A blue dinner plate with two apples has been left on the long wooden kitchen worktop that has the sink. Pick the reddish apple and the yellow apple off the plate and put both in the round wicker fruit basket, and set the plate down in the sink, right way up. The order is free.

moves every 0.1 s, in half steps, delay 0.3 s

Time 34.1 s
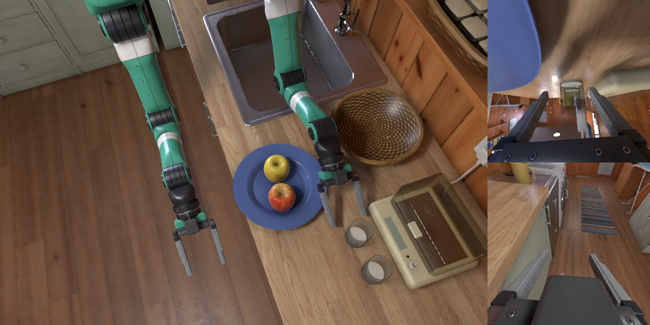C563 R463750300526554420405500469080e428731406 L558751331526554420595500531080e523731437

hold
L500486502489498504500
L499464504473496514500
L495438505453496527500
L489416506437496538500
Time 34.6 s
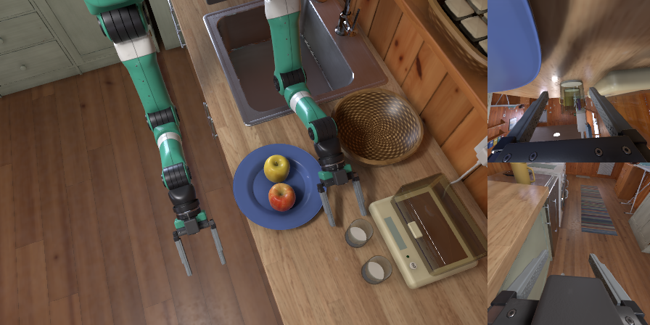C563 R463750300526554420405500469080e428731406 L558750331526554420595500531080e523731437

L481406507429496549500
L474406508430496557500
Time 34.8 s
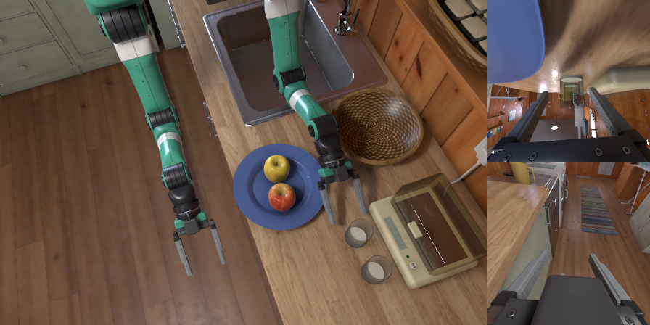C563 R463750300526554420405500469080e428731406 L558747331525547415594508532080e523732439

L473412504431498563500
L473420502434498566500
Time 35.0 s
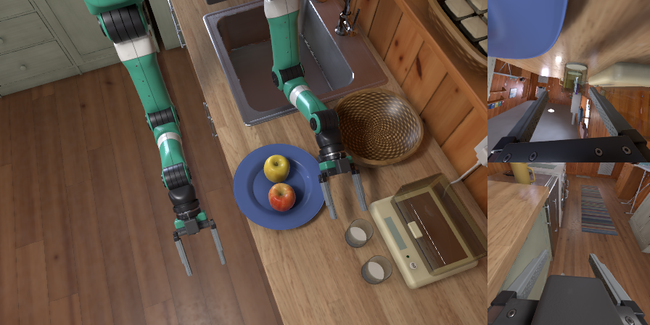C563 R463750300526554420405500469080e428731406 L556739332521532407592527530080e522733443

L478430498437498571500
L480436497441498573500
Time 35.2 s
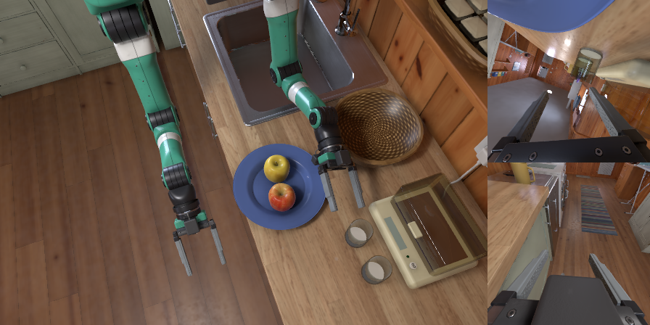C563 R463750300526554420405500469080e428731406 L554730333518515403584550523080e521734447

L487444494445496576500
L493452493451496577500
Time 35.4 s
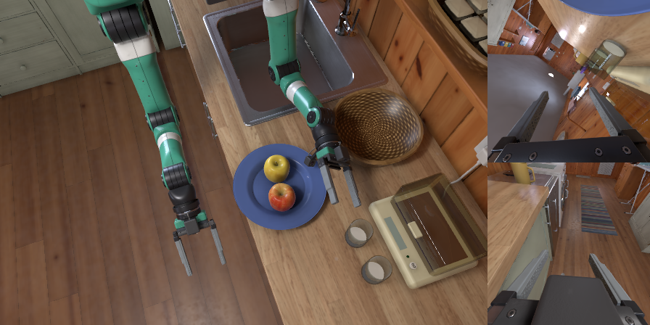C563 R463750300526554420405500469080e428731406 L552723333517498401571570511080e520734450

L497458491454494580500
L502466490456492582500
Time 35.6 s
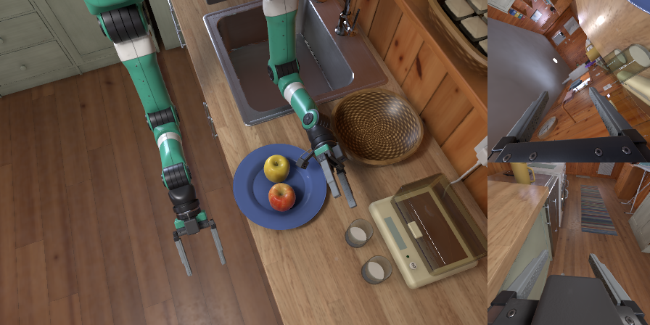C563 R463750300526554420405500469080e428731406 L550717332520485403552586497080e519734450

L502478488462490583500
L500488486466488583500
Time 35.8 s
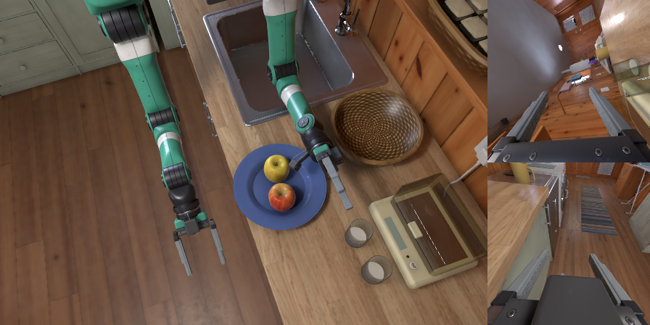C563 R463750300526554420405500469080e428731406 L550713332526476407529594484080e518734449

L496498485469488586500
L490508484473486587500
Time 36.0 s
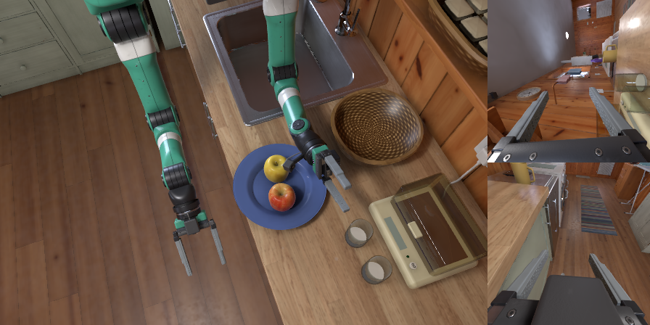C563 R463750300526554420405500469080e428731406 L550710331536472411504596471080e518734446

L484520485479486588500
L474530486485484589500
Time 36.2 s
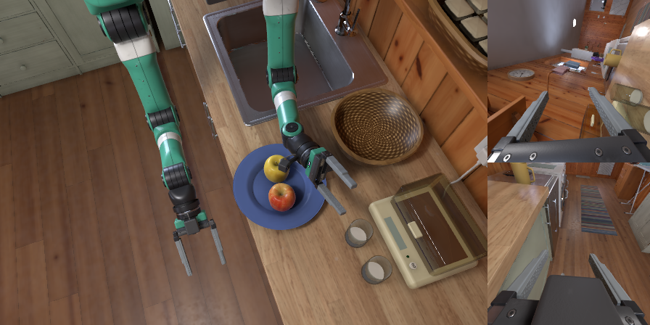C563 R463750300526554420405500469080e428731406 L550709329546474415480590461080e517733443

L462540487491484590500
L449548487499486591500
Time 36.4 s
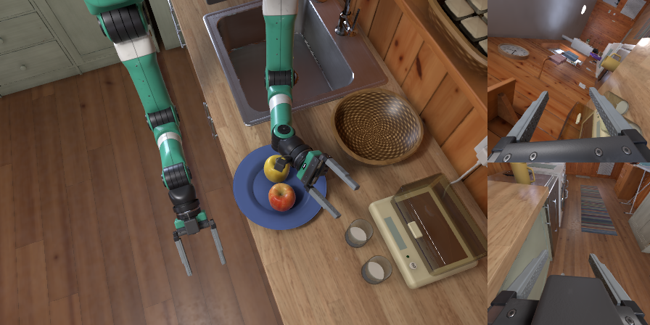C563 R463750300526554420405500469080e428731406 L549710328556481419458577453080e515732439

L439554492507486590500
L428556494515486590500
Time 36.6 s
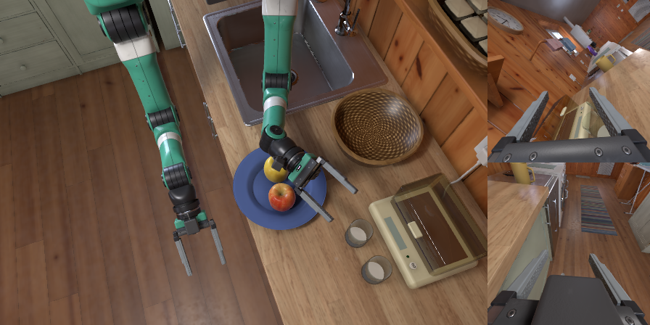C563 R463750300526554420405500469080e428731406 L546713327563495423440560447080e513731434

L421558499524484587500
L418558507532486585500
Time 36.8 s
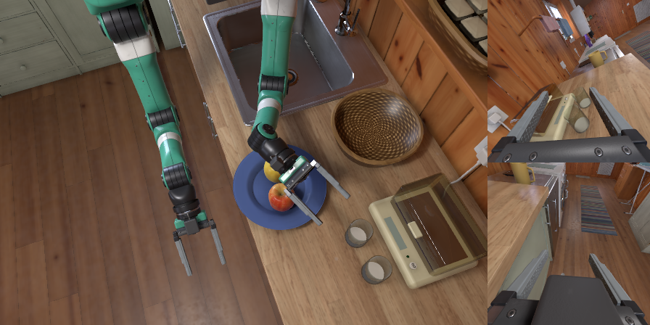C563 R463750300526554420405500469080e428731406 L542718326565514426428541444080e510729430

L429548512535488571500
L449534516533490554500
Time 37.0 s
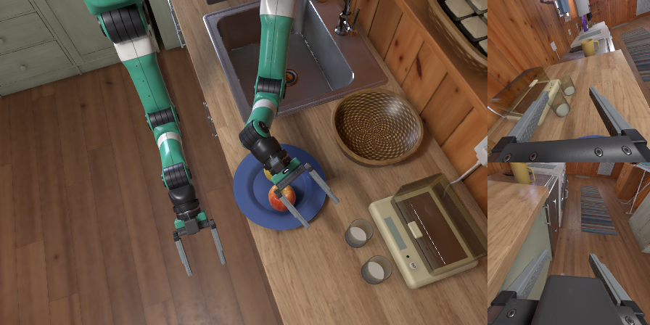C563 R463750300526554420405500469080e428731406 L535723325562536430421522442080e508726424

L472520511525494535500
L489508506
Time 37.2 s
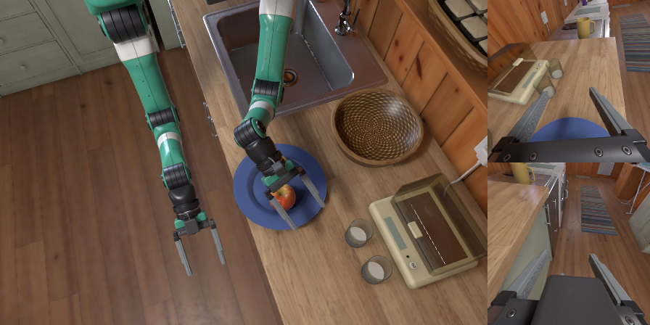C563 R463750300526554420405500469080e428731406 L527728326552558437420508441080e505721418

hold
hold
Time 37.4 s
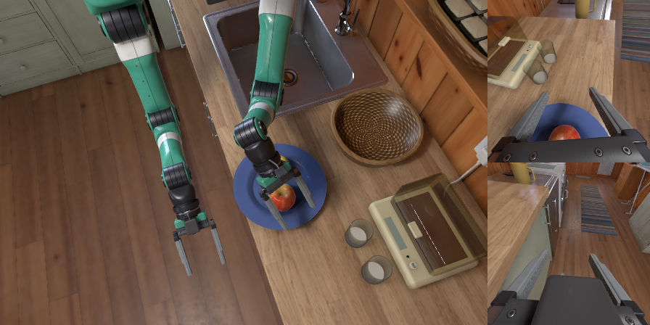C563 R463750300526554420405500469080e428731406 L523731328544572446421501439080e505718413

hold
B498500500
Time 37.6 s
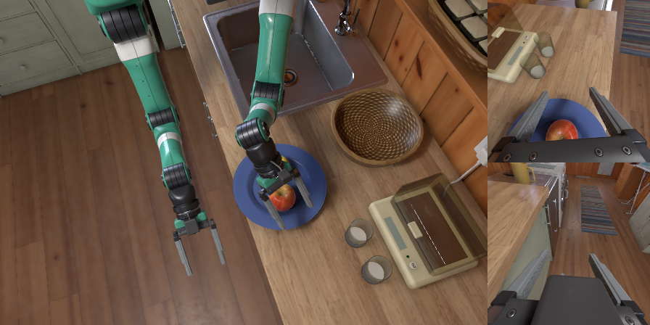C563 R463750300526554420405500469080e428731406 L522732328541575448421500438080e505716410

B489498500
B474496500
B459494500
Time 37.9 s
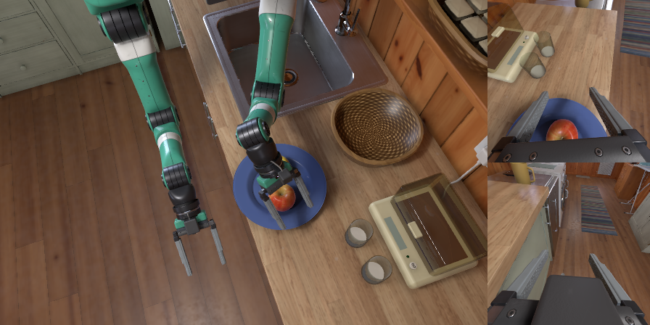C563 R463750300526554420405500469080e428731406 L522732328541575448421500438080e505715410

B451493500
B451493500
